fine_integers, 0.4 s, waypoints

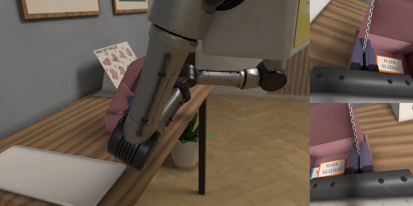R 511 -162 909, 91 33 -23, 34 -94 -3, 2. L 429 33 909, 88 42 -22, 44 -90 3, 2. Base. Camera -195 646 1207, 61 -72 -34, -78 -63 -5
51142,-16170,90858,-22614,-3590,-17836,213,42876,3281,90864,-22138,-5384,-17747,213,0,0,0

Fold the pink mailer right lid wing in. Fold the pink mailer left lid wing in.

50730,-16422,89808,-21664,-3565,-18729,0,42389,3130,89846,-21369,-5015,-18707,4,3,2,0
